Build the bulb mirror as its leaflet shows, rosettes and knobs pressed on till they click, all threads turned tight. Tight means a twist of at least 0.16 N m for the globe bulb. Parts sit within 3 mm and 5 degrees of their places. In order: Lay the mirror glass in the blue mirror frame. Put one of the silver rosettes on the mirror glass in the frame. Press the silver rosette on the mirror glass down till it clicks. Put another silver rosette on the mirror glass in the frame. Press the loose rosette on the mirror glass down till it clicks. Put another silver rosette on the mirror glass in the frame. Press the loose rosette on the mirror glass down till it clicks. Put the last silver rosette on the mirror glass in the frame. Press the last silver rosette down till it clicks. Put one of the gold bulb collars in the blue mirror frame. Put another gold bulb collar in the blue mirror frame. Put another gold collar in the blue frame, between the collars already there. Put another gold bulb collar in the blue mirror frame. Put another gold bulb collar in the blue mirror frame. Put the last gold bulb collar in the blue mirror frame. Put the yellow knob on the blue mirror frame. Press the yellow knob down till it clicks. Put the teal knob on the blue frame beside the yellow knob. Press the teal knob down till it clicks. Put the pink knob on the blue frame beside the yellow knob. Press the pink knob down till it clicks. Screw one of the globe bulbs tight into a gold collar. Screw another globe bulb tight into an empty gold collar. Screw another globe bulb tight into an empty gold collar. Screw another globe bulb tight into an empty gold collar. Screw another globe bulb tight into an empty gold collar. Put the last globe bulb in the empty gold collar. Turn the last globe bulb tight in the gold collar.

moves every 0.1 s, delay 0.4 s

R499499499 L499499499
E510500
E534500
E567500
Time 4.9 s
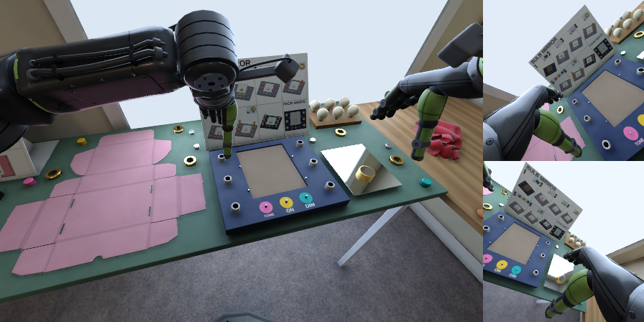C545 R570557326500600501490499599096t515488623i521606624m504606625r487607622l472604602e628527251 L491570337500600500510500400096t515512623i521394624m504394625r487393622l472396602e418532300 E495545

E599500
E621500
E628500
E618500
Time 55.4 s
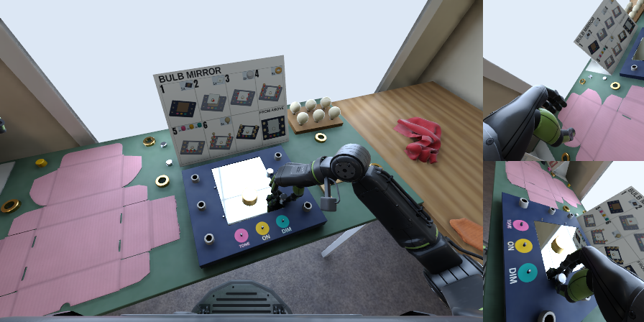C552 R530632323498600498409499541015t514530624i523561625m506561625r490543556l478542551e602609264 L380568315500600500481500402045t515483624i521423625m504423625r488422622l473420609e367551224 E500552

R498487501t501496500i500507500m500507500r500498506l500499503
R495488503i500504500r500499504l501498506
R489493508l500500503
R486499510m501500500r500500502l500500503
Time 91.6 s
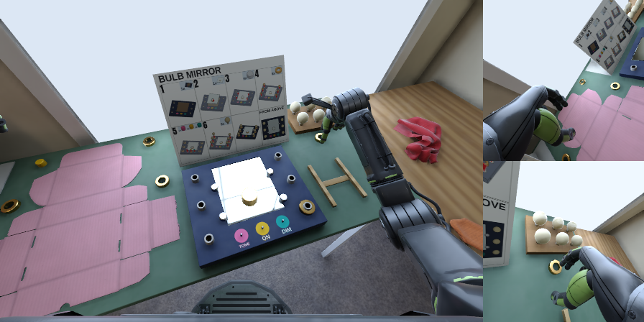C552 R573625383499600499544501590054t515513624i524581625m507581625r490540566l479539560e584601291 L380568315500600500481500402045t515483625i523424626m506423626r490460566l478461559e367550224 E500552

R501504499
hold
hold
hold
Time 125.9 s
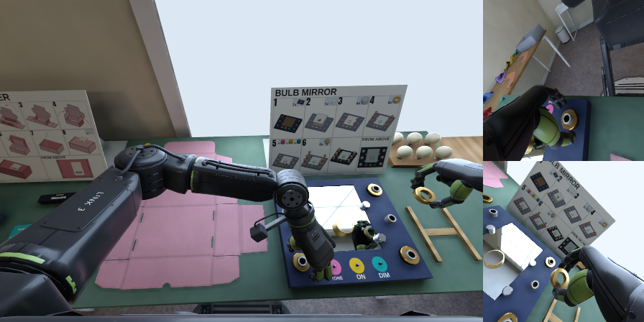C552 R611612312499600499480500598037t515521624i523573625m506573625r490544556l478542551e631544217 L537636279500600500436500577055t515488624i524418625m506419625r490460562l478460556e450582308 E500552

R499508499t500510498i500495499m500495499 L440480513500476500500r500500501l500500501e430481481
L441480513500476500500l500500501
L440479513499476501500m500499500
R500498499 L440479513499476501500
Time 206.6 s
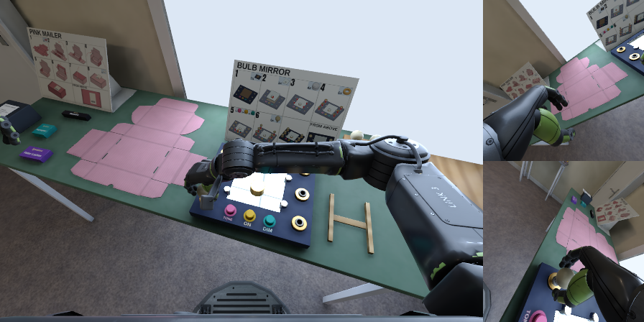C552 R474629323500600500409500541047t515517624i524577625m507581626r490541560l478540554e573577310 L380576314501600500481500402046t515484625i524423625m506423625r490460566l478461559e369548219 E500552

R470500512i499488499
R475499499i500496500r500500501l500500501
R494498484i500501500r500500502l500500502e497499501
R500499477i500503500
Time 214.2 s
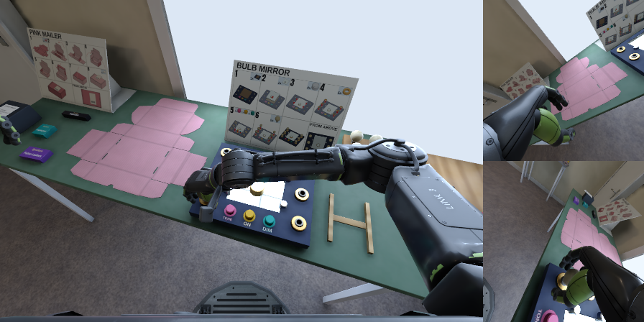C552 R472631318500600500409500541046t517517624i523577625m507580625r490540566l479539560e571578310 L380576314500600500481500402046t515484625i524423625m506423625r490460566l478461559e368548219 E500552

R499499499t500504500i500501500m500502500
Rt500503500
Rt500503500
Ri500497500m500498500l500500499
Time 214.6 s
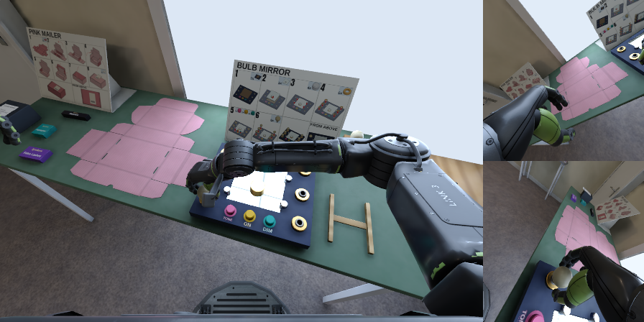C552 R473631324500600500409500541045t515517624i524577625m506578625r490540566l479539560e572576310 L380576314500600500482500402046t515484625i524423625m506423625r490460566l478461559e369548219 E500552

Rt501508499i500494499m500496499r500500497l500501498
Rt501513498i499492499m500493499l501500497
Rt501514497m500494499r500500497l501500497
R500499500500501500500t501516496i499493499m500495499r500500497l501501497
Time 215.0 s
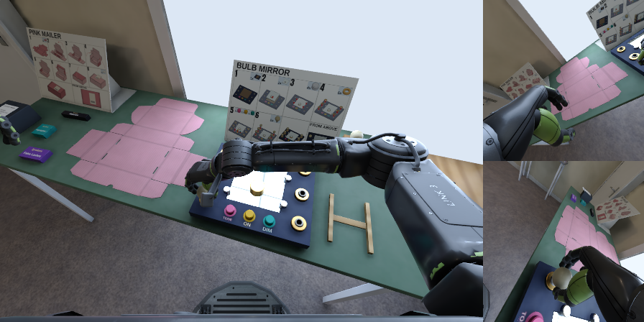C552 R472631325500600500409500541043t515520624i524577625m506580625r490540566l479539560e571576310 L380576314500600500482500402046t515484625i524423625m506423625r490460566l478461559e368548219 E500552

R500498500500506500500t501517496i499492499m500495499r500500497l501500497
R501497501500512500500t501519495i499490498m500492498r500500497l500500498
R501497501501515500500t502520495i499490498r500500497l500500498
R501498501501516500500l500500498
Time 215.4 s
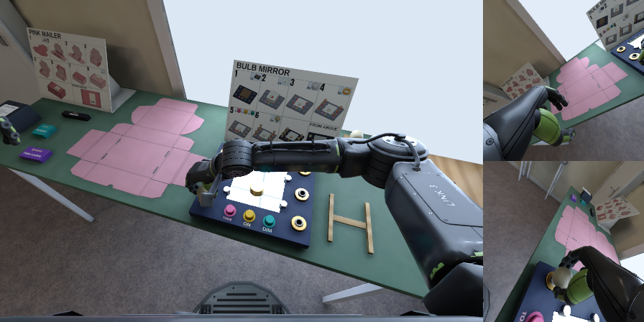C552 R472631325500600500409500541038t515522624i523574625m506575625r490540563l479539557e571576310 L380576314500600500482500402046t515484625i524423625m506423625r490460566l478461559e368548219 E500552

R501498501501516500500t503520495r500501497l500501498
R501497501500516500500t504520495
R501497501500512500500
R501498502501508500500t506520495r499501499l500501499
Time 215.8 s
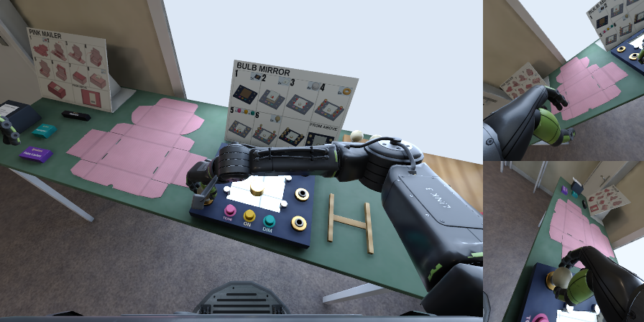C552 R472631325500600500417500556037t513522624i524573625m507575625r491540559l479540554e570578310 L380576314500600500482500402046t515484625i524423625m506423625r490460566l478461559e369548219 E500552

R501498502501507500500
R501497501501506500500
R501499499500499500500t507520495r500501499l500501499
hold
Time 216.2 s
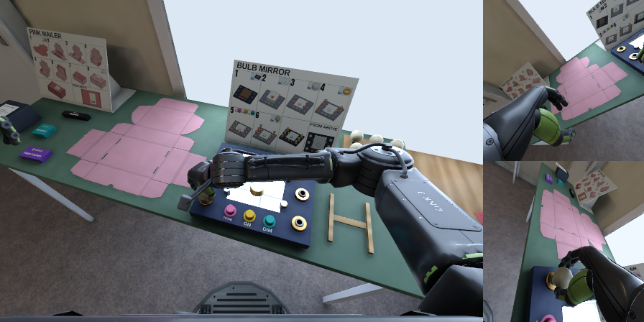C552 R472631325500600499429501571037t512522624i524573625m507575625r491541557l479540552e568581309 L380576314500600500482500402046t515484625i524423625m506423625r490460566l478461559e369548219 E500552

R501499500
hold
hold
Rt506516497i498492499m499493499r500501500
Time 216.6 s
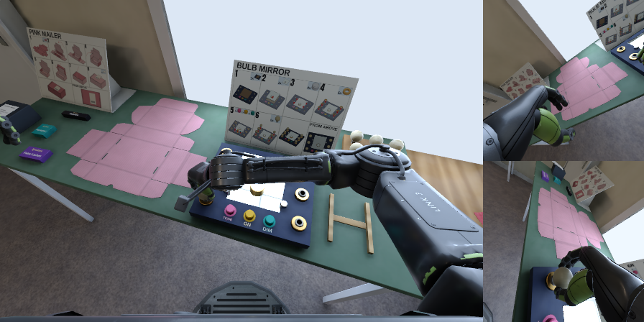C552 R472631324500600500431500572037t513522624i524573625m507575625r490542556l478542551e567582309 L380576314500600500481500402046t515484625i524423625m506423625r490460566l478461559e369548219 E500552

R501498500t502506499i499497500m500497500
Rt500499500i500501500m500501500r500499500
R501497499t500497500i500503500m500503500r500499500
R501490499t500496500i500505500m500505500
R502482499t501493500i500507500m500506500r500499502l500499501
R510471500i500504500m500502500r500499506l501498505
R520464502r500499505l500498504
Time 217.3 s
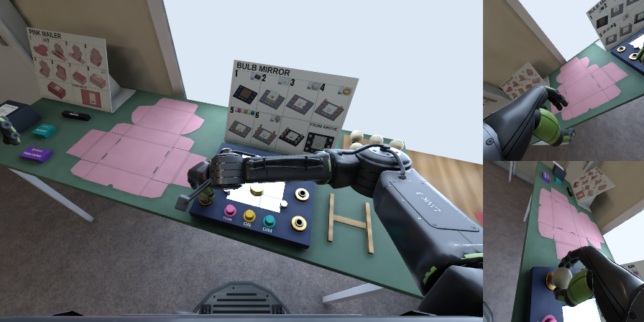C552 R472631325500600500431500572040t513520624i524574625m507576625r490542556l478542551e567582309 L380576314500600500482500402046t515484625i524423625m506423625r490460566l478461559e369548219 E500552

R535470504t501499500l501498506e532480499
R548482506r500500502e545484492
R557489508r500500502l501500504e553488484
R560492508r500500502l500500502e555491477
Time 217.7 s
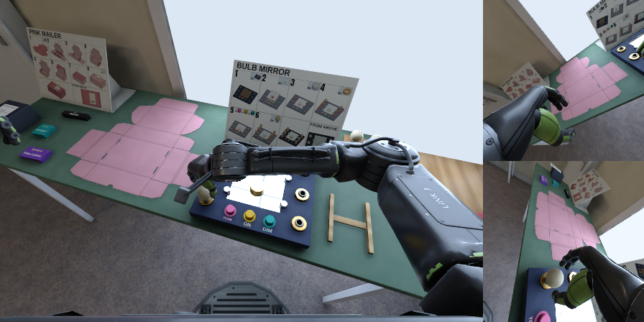C552 R475622325500600500431500572052t514514624i524580625m507581625r490541560l478540553e569578310 L380576314500600500481500402046t515484625i524423625m506423625r490460566l478461559e369548219 E500552

R561492508r500500502e554488472
R560493508500501500500r500500502l500500501e549486469
R560492509r500500502
R560492510i499500500
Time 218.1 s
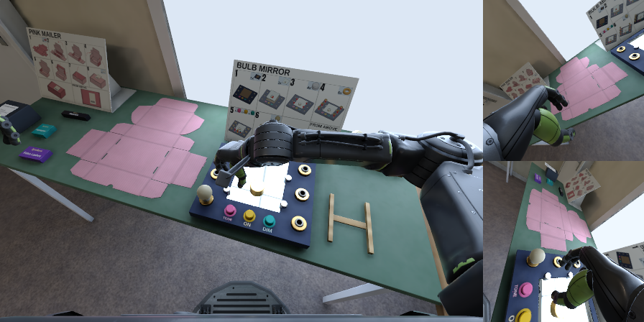C552 R496614328500600500431500572052t515513624i524580625m507580625r490541563l479539558e587571306 L380576314500600500482500402046t515484625i524423625m506423625r490460566l478461559e368548219 E500552

R560492513
R560492516
R558492519
R557492522
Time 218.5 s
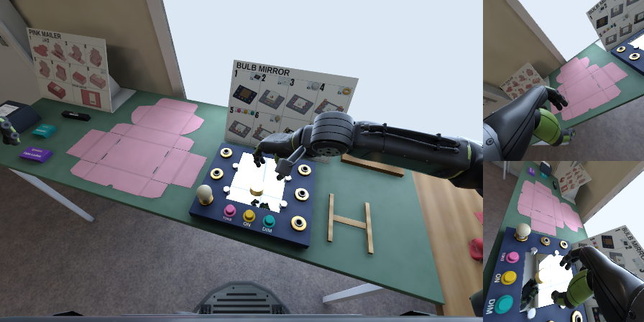C552 R522611333500600500432500573052t515513624i524580625m507580625r490541565l479539560e609566293 L380576314500600500482500402046t515484625i524423625m506423625r490460566l478461559e368548219 E500552

R556493525500500500500
R555492527
R554493529e503495495
R553492531e500495501
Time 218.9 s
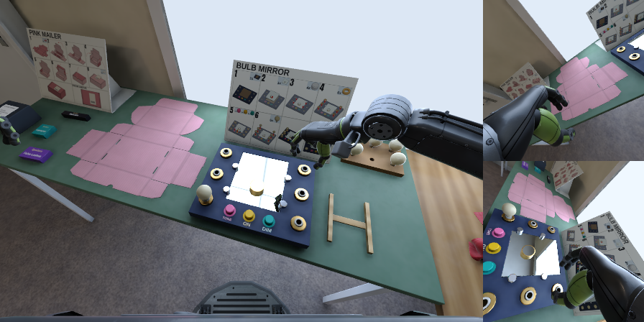C552 R547608341500600500432500573052t515513624i523580625m507580625r490541565l479539560e623561277 L380576314500600500482500402046t515484625i524423625m506423625r490460566l478461559e368548219 E500552

R552492531
R551493531
R551493531
R549494530
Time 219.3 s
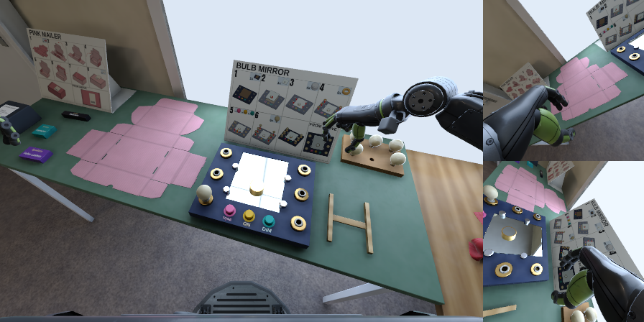C552 R571605354499600500432500573052t515513624i523580625m507580625r490541565l479539560e626559272 L380576314500600500481500402046t515484625i524423625m506423625r490460566l478461559e368548219 E500552

R543505526501501499500
R534518520
R521534511
R508545504
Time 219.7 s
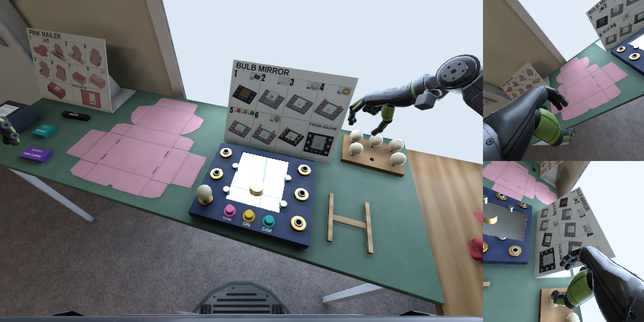C552 R593602368499600500431500573052t515513624i523580625m507580625r490541565l479539560e623558277 L380576314500600500482500402046t515484625i524423625m506423625r490460566l478461559e368548219 E500552

R503545500e494516504
R501537499e495512503
R500523499
R500512499500500500500
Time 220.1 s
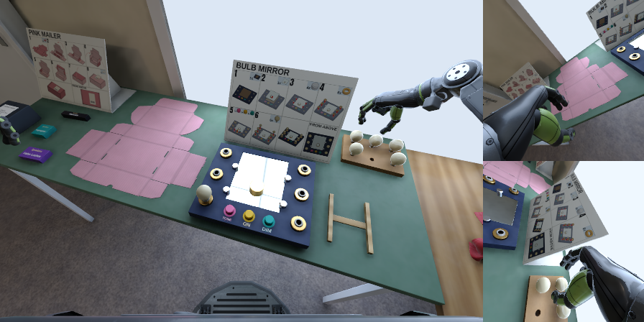C552 R605613375499600500432500573052t515514624i523580625m507580625r490541565l479539560e617562285 L380576314500600500482500402046t515484625i524423625m506423625r490460566l478461559e368548219 E500552

hold
R500500499
hold
hold
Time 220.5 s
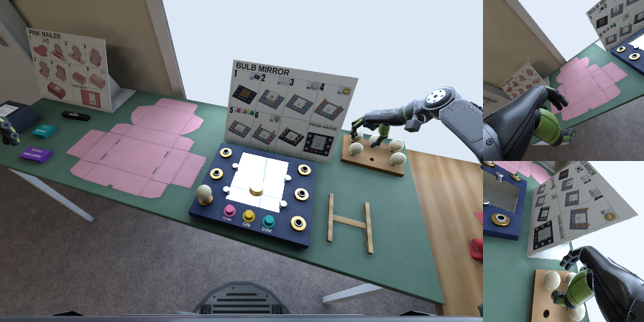C552 R605627375500600500432500573052t515514624i523580625m507580625r490541565l479539560e614568286 L380576314500600500481500402046t515484625i524423625m506423625r490460566l478461559e368548219 E500552

hold
R499506500
R498513501
R498520501
R499521500t500505500i500494500m500494500
R500516499i500490500m500490500
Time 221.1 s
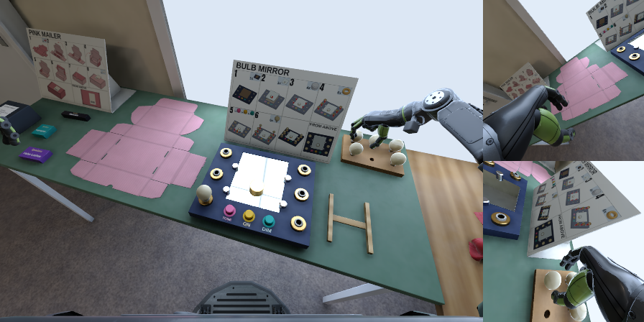C552 R605627375500600500432500573052t515514624i523580625m507580625r490541565l479539560e614568287 L380576314500600500482500402046t515484625i524423625m506423625r490460566l478461559e368548219 E500552

R501509499t500505500i500495500m500495500
R500504499t500504500i500495500m500495500
Ri500499500m500499500
Rt501508499i500496499m500496499r500500498l500500498
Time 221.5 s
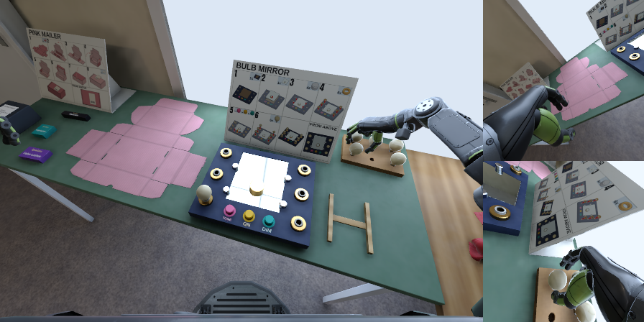C552 R604635376500600500432500573050t515514624i523579625m507579625r490541565l479539560e611572288 L380576314500600500482500402046t515484625i524423625m506423625r490460566l478461559e368548219 E500552

Rt502515497i499493498m500495498r500500497l501500497
Rm500494498
Rt501516497i499491499m499492498r500500497l501501497
Rr500500497
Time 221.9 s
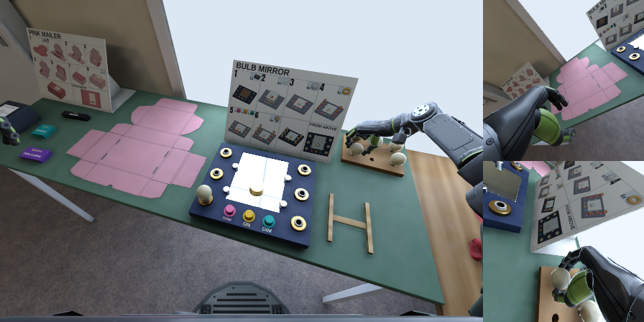C552 R604638376500600500432500573040t515518624i524573626m506572625r490541565l479539560e610574289 L380576314500600500481500402046t515484625i524423625m506423625r490460566l478461559e368548219 E500552

Rl500500498
Rm500493498r499500497l500500498
hold
R501498499r500501497l500501498
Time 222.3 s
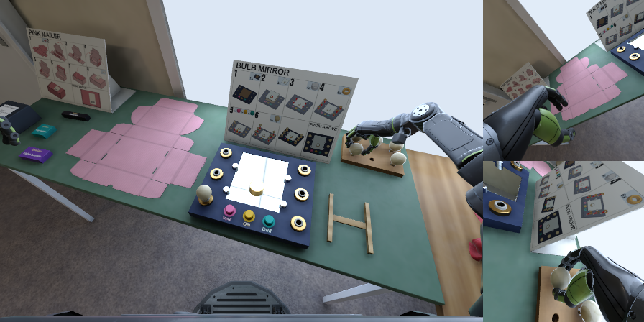C552 R604638376500600500432500573038t515520624i523573625m506572625r490540562l479539557e610574289 L380576314500600500482500402046t515484625i524423625m506423625r490460566l478461559e368548219 E500552

R501491499
R500481499
R500464499r499501499l500501498
R500449500
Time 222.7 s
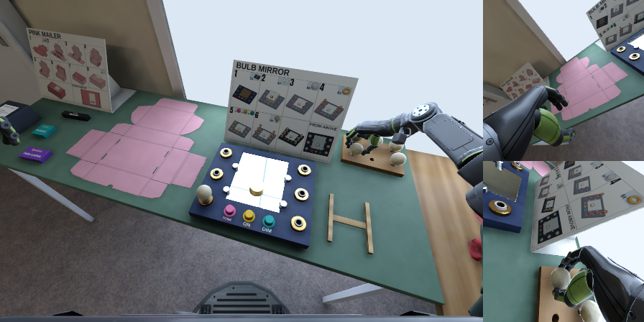C552 R604638376500600500432500573037t515520624i523572626m506571625r490540559l479540554e610574289 L380576314500600500482500402046t515484625i524423625m506423625r490460566l478461559e368548219 E500552

R500441500e510472495
R500439499i499491498r500501499
R500440498
R496444498
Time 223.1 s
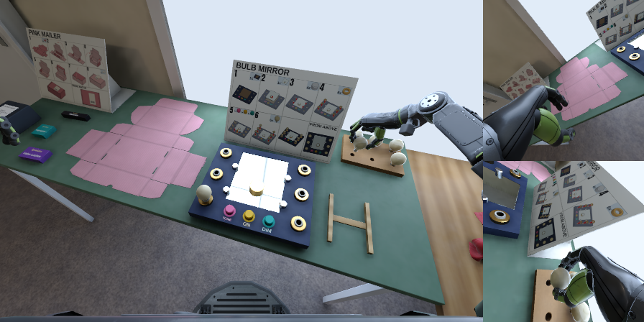C552 R604627376500600500432500573037t515519624i524572626m506571625r490542557l478541552e613570287 L380576314500600500481500402046t515484625i524423625m506423625r490460566l478461559e368548219 E500552

R484457496500497500500
R470473493500493500500
R457491491500491500500
R449504489500490500500e500502500
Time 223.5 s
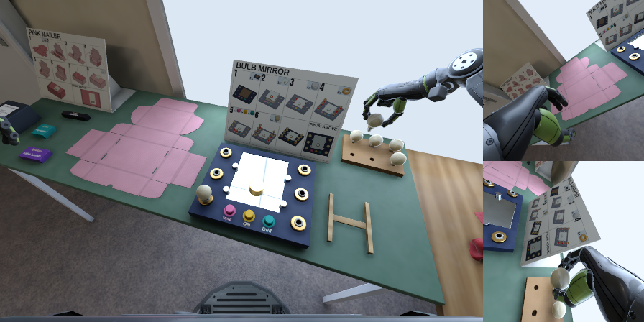C552 R604601376500600500432500573037t515519624i523572625m506571625r490543556l478542551e617559286 L380576314500600500482500402046t515484625i524423625m506423625r490460566l478461559e368548219 E500552

R443510488500489501500e498503502
R441511487500488501500
R441512487499488501500
R441512487500488500500
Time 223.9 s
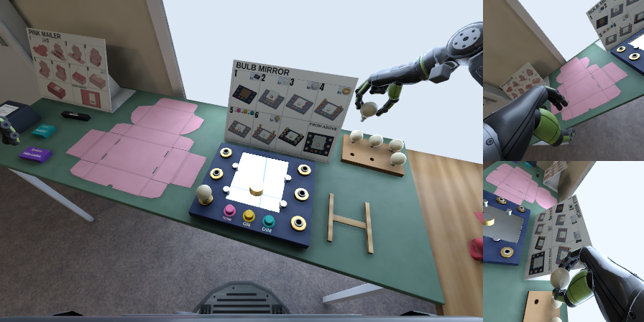C552 R589592373501600501425500566037t515519624i523572625m506571625r490543556l478542551e617555286 L380576314500600500482500402046t515484625i524423625m506423625r490460566l478461559e368548219 E500552

R441512487500488500500
R441512487500488501500e483505517
R441511487500488501500
R442510487500488501500
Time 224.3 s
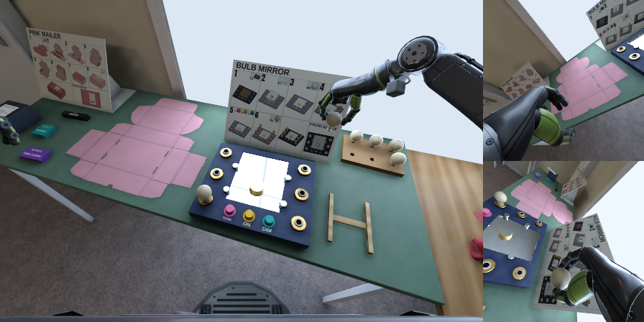C552 R560598367500600500413500550037t515519624i523572625m506571625r490543556l478542551e614558290 L380576314500600500481500402046t515484625i524423625m506423625r490460566l478461559e368548219 E500552

R442511487500488500500
R442512487500488500500e469507521
R441512487500488501500e467505520
R442511487501488501500
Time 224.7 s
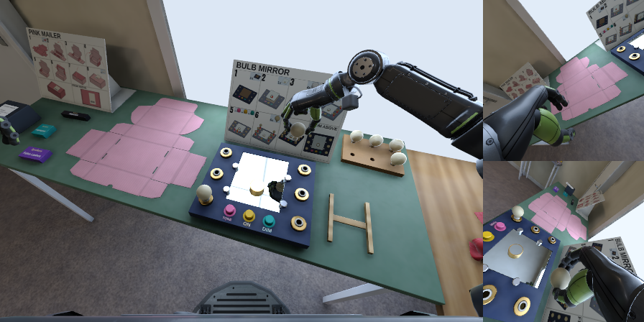C552 R537603362500600500406500535037t515519624i523572625m506571625r490543556l478542551e608560295 L380576314500600500482500402046t515484625i524423625m506423625r490460566l478461559e368548219 E500552

R442511487501488500500
R443511487500488500500
R446511488500489501500
R452512489501491501500e459506510
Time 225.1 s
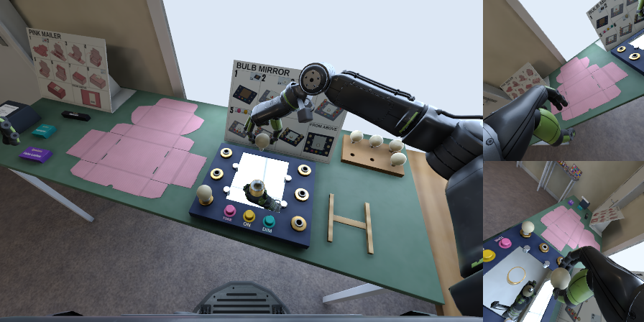C552 R511609356500600500402500517037t515519624i523572625m506571625r490543556l478542551e594563304 L380576314500600500481500402046t515484625i524423625m506423625r490460566l478461559e368548219 E500552

R465517491501493500500
R479520494500495500500
R491517497
R498510499
